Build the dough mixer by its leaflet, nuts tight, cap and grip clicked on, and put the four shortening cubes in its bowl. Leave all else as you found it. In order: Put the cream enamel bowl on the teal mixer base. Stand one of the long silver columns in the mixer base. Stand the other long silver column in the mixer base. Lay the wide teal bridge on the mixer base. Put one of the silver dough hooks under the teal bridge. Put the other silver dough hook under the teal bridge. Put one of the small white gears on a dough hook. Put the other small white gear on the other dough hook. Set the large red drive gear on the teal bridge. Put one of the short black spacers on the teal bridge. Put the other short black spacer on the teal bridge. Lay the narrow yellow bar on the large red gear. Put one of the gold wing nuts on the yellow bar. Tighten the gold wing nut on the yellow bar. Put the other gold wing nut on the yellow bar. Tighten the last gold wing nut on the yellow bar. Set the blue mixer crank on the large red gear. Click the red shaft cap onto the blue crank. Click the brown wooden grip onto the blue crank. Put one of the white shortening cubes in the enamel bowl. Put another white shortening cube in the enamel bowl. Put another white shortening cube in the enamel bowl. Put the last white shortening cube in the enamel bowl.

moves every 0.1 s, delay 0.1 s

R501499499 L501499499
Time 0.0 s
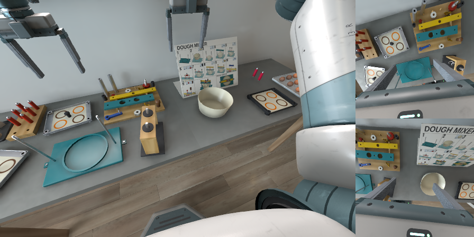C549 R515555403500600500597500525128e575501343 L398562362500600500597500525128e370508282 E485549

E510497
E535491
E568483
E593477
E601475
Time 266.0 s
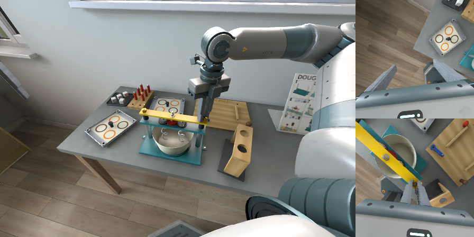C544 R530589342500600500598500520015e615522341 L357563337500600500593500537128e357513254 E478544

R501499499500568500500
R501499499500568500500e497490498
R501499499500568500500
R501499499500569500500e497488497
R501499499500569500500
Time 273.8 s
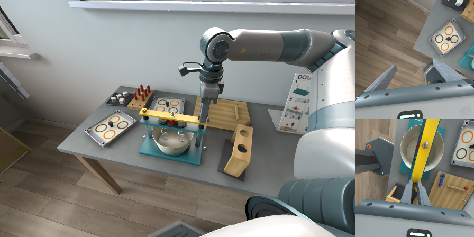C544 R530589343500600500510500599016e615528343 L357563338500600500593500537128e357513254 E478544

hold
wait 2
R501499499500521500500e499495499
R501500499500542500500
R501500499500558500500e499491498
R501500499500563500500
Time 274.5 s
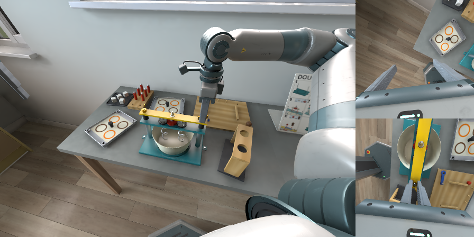C544 R530589343500600500537500593015e615526342 L357563338500600500593500537128e357513254 E478544

R501500499501564500500
R501500499501565500500e499491498
R500500499501565500500
R500500499501565500500
R500500499500565500500e499491498
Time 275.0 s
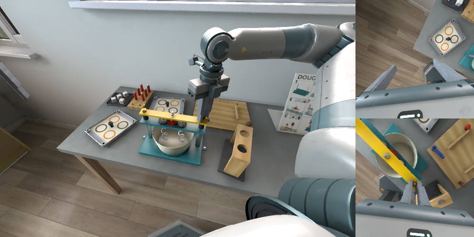C544 R530589343500600500597500526015e615523341 L357564338500600500593500537128e357513254 E478544

R500500499500565500500
R500500499500565500500
R500500499500565500500e499492498
R500500499500565500500
R500500499501563500500
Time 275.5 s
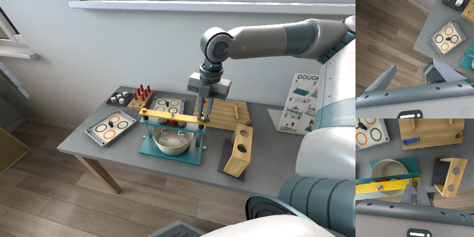C544 R530589343500600500578500438015e615519340 L357563338500600500593500537128e357513254 E478544

R500500499501556500500e498492499
R500500499501548500500
R500500499500543500500
R500500499500541500500
R500500499500541500500e498492498
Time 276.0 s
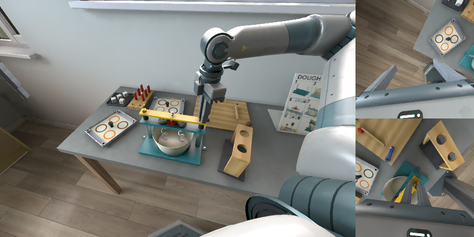C544 R530590343501600500517500401015e615517339 L357564338500600500593500537128e357513254 E478544

R500500499500541501500
R500500499501541501500
R500500500501540501500
R500500500500534500500
R500500500500527500500
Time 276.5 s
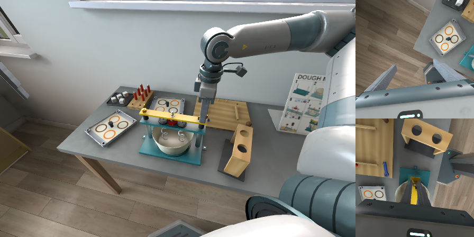C544 R530589343500600500466500406016e614514338 L357563338500600500593500537128e357513254 E478544

R500500500500522500500
R500500500501520500500
R500500499501519500500
R500500499500519500500e499495499
R500500499500519501500
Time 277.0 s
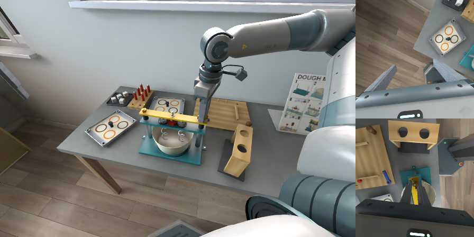C544 R530589343501600500446500416016e614513338 L357563338500600500593500537128e357513254 E478544

R500500499500520501500
R500500499500520501500
R500499499500497500500
hold
hold
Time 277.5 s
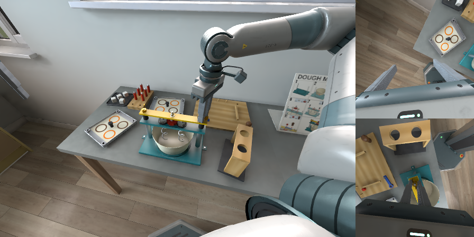C544 R530589343500600500438500422016e614513338 L357563338500600500593500537128e357513254 E478544

hold
hold
R500499499500499500516
hold
hold
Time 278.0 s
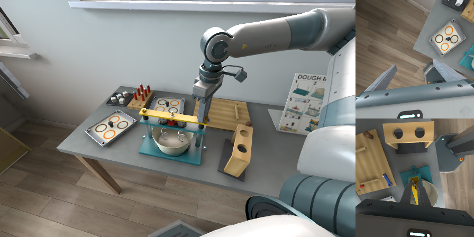C544 R530589343501600500441500419032e614513338 L357563338500600500593500537128e357513254 E478544

hold
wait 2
R501494499
R501487499
R501477500500499500500
R501470503500497500500e499488495
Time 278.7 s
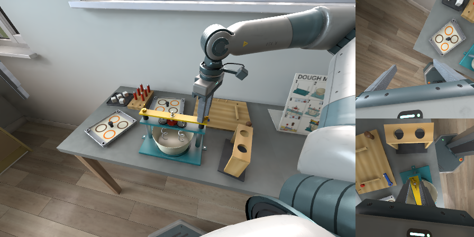C544 R530586343500600500441500419032e615512337 L357563337500600500593500537128e357513254 E478544

R501472514500495500500e498489496
R501478526501492500500
R502492541500489500500
R503505552500487500510
R504521556500486500500
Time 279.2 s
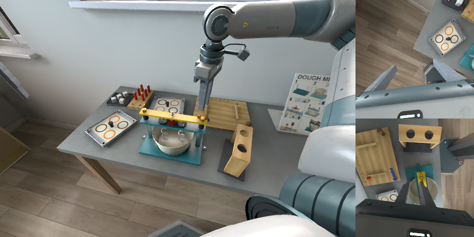C544 R531579355500600500451500413042e614511338 L357563338500600500593500537128e357513254 E478544

R504533554501485500500
R504544548501485500500e491524515
R503550542501485500500e490525515
R503554539501485500500e489526515
R502556538501485500500e488526515
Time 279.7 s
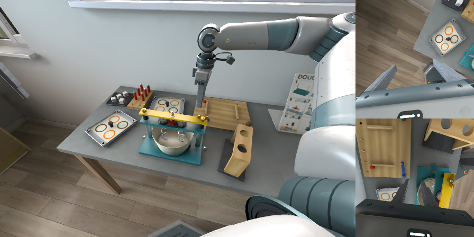C544 R532596375500600499471499404042e610521343 L357563337500600500593500537128e357513254 E478544

R503556536501485500500
R502556532501485501500
R501552523501487501500
R501546513502490501500
R501534505502494500500
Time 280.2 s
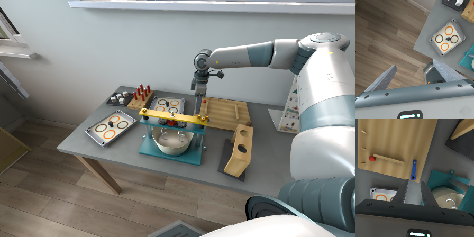C544 R532619387500600499490499400042e606532348 L357563337500600500593500537128e357513253 E478544

R501523501501497500500
R500512499
R500505499
hold
hold
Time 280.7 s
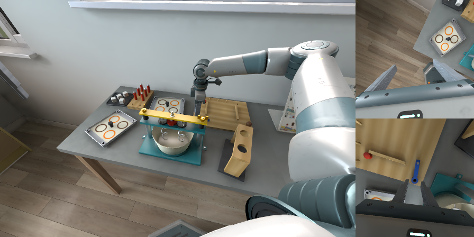C544 R533625388500600500493500400042e606535349 L357563337500600500593500537128e357513253 E478544

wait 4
R501504499
R501510499
R501518499500501500500
R501523499
R500521499e494508504
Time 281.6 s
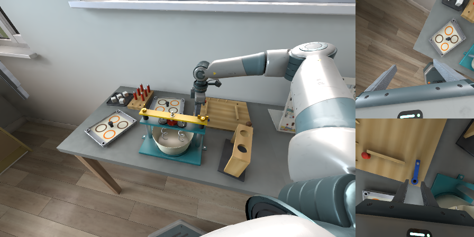C544 R533629388500600500493500400042e605537350 L357563337500600500593500537128e357513254 E478544

R500515499
R500508500
hold
hold
hold
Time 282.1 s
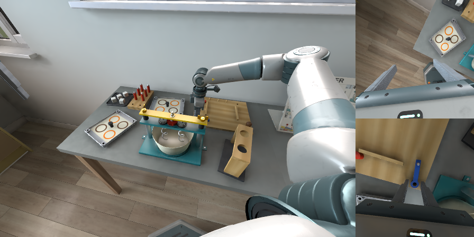C544 R533634388500600500492500400042e605539350 L357564337500600500593500537128e357513254 E478544

R500499499500500500473
hold
hold
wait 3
R501492499
R500483499
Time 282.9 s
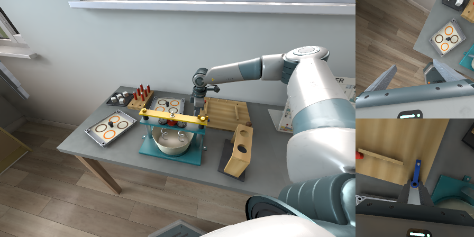C544 R533634388500600500492500400027e605539350 L357564337500600500593500537128e357513253 E478544

R498467496
R495453492500501500500
R489442485500502500500e499474496
R484437479500503500500e495469496
R479436474500503500500e491467497
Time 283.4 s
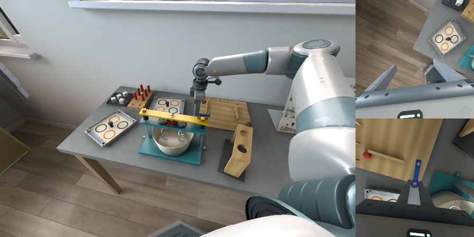C544 R530618385500600500491500400027e606530348 L357563337500600500593500537128e357513253 E478544

R477436471500504500500e488467497
R475437469e486467497
R475438468499503499500e483467497
R474440467499503499500e480466497
R471443464499503499500e477466497
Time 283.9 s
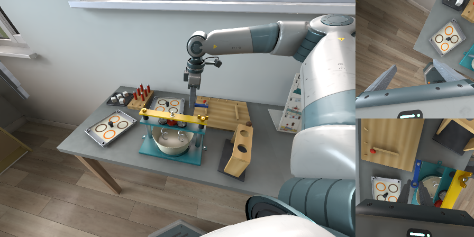C544 R520592373500600501486501401027e601516346 L357563337500600500593500537128e357513254 E478544

R467451459500504500500e473467498
R463460455e469470499
R463475454500503500500e466476501
R465490456499503500500e467482502
R473508466
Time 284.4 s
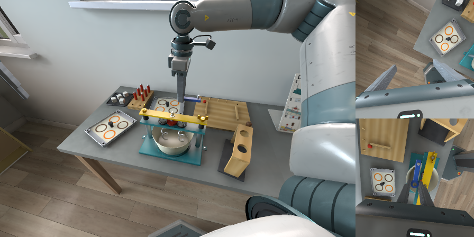C544 R506575356500600501481501402027e589504346 L357563337500600500593500537128e357513254 E478544

R482519477
R492523488500501501500
R497520495500501501500
R501512498
hold
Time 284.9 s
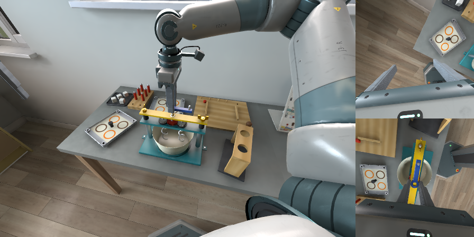C544 R500582349500600500479500402027e584505348 L357563337500600500593500537128e357513254 E478544

hold
hold
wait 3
R501500500
R500500501
R500501501
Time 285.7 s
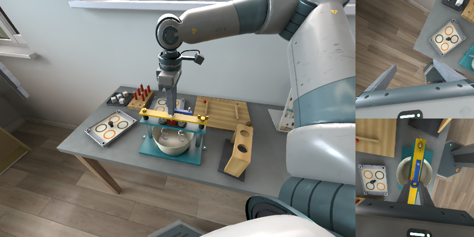C544 R500583349500600500479500402027e584505348 L357563337500600500593500537128e357513254 E478544

R500503500
R501505500
R501506499
R501506499
R501506499
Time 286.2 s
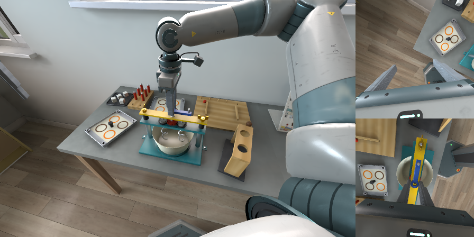C544 R500585349500600500479500402027e584507349 L357563337500600500593500537128e357513254 E478544

R501506499
R501506499
R501506499
R501507499
R501505499
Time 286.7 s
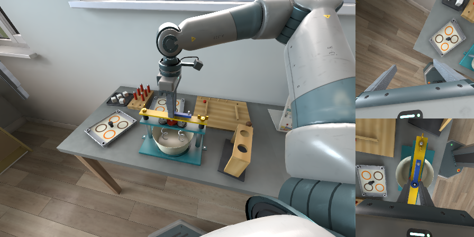C544 R500588349500600500479500402027e584508349 L357563337500600500593500537128e357513254 E478544

hold
hold
R501500499
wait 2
R501500499500500500513
hold
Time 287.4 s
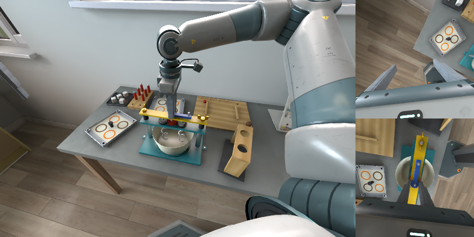C544 R500589349500600500479500402040e584509350 L357563337500600500593500537128e357513254 E478544

hold
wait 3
R500493500
R500486500
R501473500500501500500e500487494
R503464502500502500500e502482491
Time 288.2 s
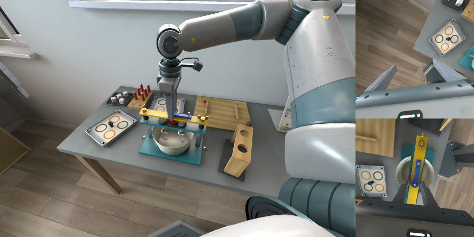C544 R500587349500600500479500402040e584507349 L357563337500600500593500537128e357513254 E478544

R508461509500505500500
R514465519500507500500
R523475534500510500500
R530485545500512500500
R536496553500513500500
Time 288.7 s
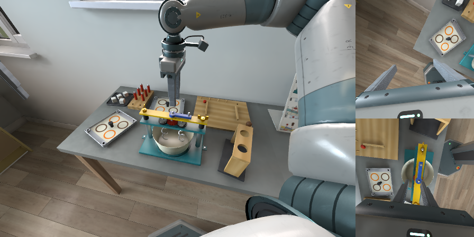C544 R504574357500600500470500405040e590503346 L357563337500600500593500537128e357513254 E478544

R538505555500513500496
R537513555501513500500e517516501
R537518555501513499500
R535523553501513499500
R535526552501513499500
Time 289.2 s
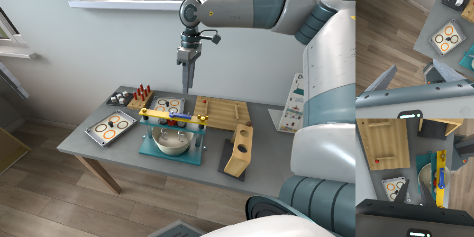C544 R519577380500600499453499412036e598510346 L357563337500600500593500537128e357513254 E478544

R534530551501513500500
R534532550501514500500
R533534550501514500500
R532534549501514500500e495520509
R532535549501513500500
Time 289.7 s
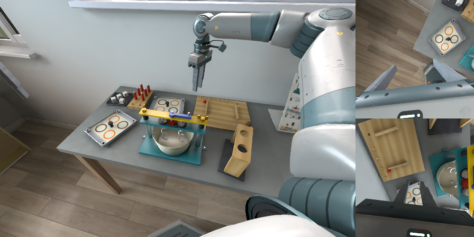C544 R533590401500600499436499423036e600520348 L357563337500600500593500537128e357513253 E478544

R532535548501513500500
R531536548502513499500
R530537547502513499500
R528540544501513500500
R525544539501513500500
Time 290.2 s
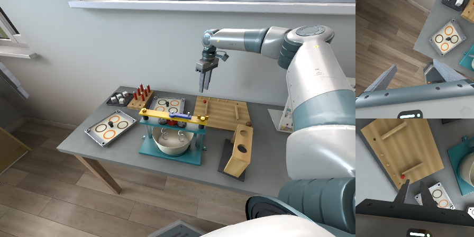C544 R546606422500600499423500437036e595530353 L357563337500600500593500537128e357513253 E478544

R518545529501511500500
R511542518502509500500
R504533508
R501522502
R500512499
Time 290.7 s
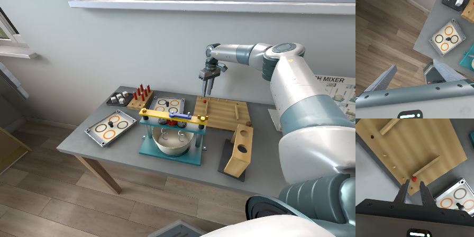C544 R553623431500600500415500447036e590540356 L357563337500600500593500537128e357513253 E478544

hold
R500501499
hold
hold
hold
hold
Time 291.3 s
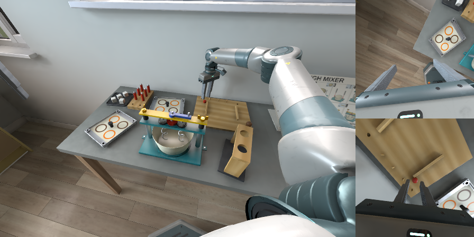C544 R553625432500600500415500448036e590541356 L357563337500600500593500537128e357513253 E478544

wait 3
R500504498
R500510498
R500517498
R500521498
R500519498
R501515498
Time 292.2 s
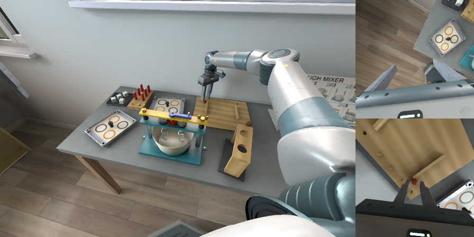C544 R553631431500600500415500448036e590544356 L357563337500600500593500537128e357513253 E478544

R500507499500500500500
R500502499
hold
hold
R501499499500500500474
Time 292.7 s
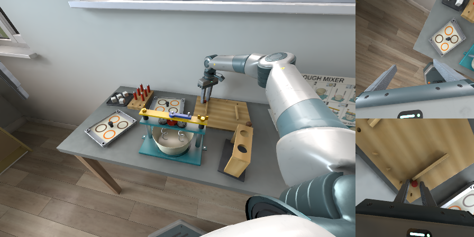C544 R553634431500600500415500447036e590545356 L357563337500600500593500537128e357513253 E478544

hold
hold
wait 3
R500493499e493495502
R500485498e495490501
R498471496500495500500e498485500
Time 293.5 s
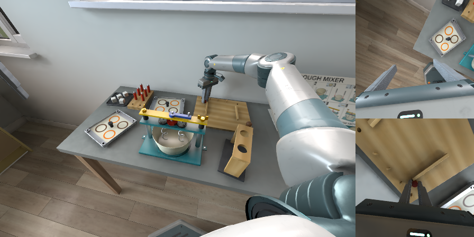C544 R553633431500600500415500448020e589544356 L357563337500600500593500537128e357513253 E478544

R496459493500490500500
R492453486500484500500
R487453478500480500500
R482456470500477499500
R479459465499476500500
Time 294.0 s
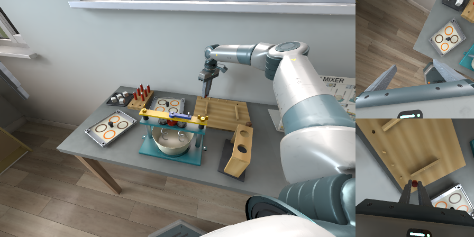C544 R550617427500600501426500433020e594534354 L357564337500600500593500537128e357513253 E478544

R477462462499476500500
R477465462499476500500
R476466461499476500500
R476467460499476500500
R475467460499476500500e501481494
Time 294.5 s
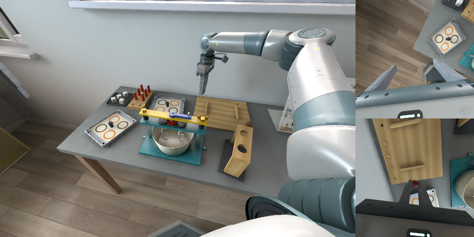C544 R540602412500600501454501411020e600526350 L357564337500600500593500537128e357513253 E478544

R475467460499476500500
R476468459499476500500
R475468459499476500500
R475469459499476500500
R475469459499476500500
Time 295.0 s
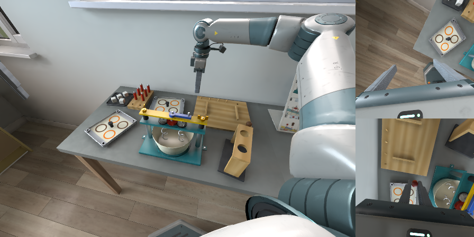C544 R529589395500600500487500401020e600518347 L357563337500600500593500537128e357513254 E478544

R474471458500475500500
R474472457500475500500e490484498
R473475456499476500500e488483498
R473476456499476500500
R473480454499476500500
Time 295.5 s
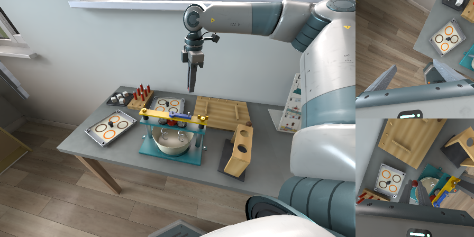C544 R518577378500600501522500403020e597511346 L357563337500600500593500537128e357513254 E478544

R472483454499476500500
R472487453499476500500
R471492453499476500500
R472500454499477501500e478493504
R474509458499478501500
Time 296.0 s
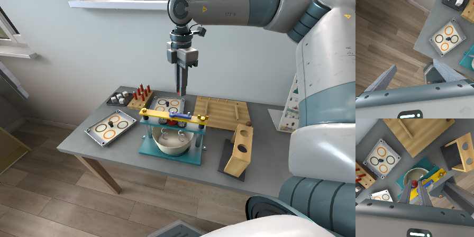C544 R506572359501600500555500416020e589506347 L357563337500600500593500537128e357513254 E478544

R482520468499480501500
R488527479500484500500
R495527489500490500500
R498521495
R501512498
